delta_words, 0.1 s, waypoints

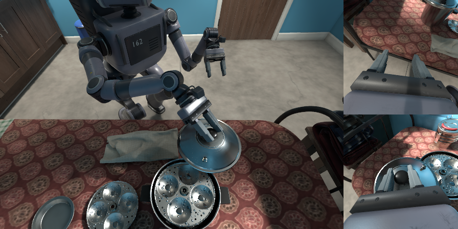R 117 449 297, 60 54 -58, -69 -1 -72, 38. L 210 526 701, 11 58 -81, -99 -1 -14, 65. Camera 1211, -2 77 64, 100 3 0

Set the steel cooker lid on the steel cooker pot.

R left 51 down 3 near 92 cw 8 close 10 L right 0 tipaway 0
